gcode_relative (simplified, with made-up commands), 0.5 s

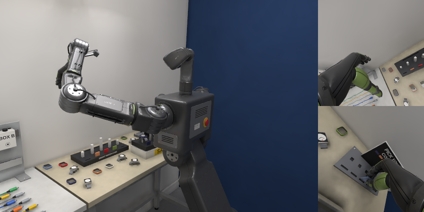R 530 -428 105, -12 -21 -97, 99 0 -13, 1, tips 15 38 124, 24 53 126, 6 54 125, -10 41 57, -22 41 51. L 498 289 462, 0 0 -100, -100 0 0, 96, tips 15 12 123, 21 -106 124, 4 -106 125, -13 -107 122, -28 -104 102. Base. Camera -532 947 657, 58 -78 -23, -80 -60 3

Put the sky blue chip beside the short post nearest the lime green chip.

T1 G91 G1 X-3.1 Y94.0 Z26.5 A0.5 B-2.0 C0.6 S0.0
T1 M100 (ring) 0.4 1.7 -0.8
T2 G91 G1 X0.3 Y0.4 Z-0.2
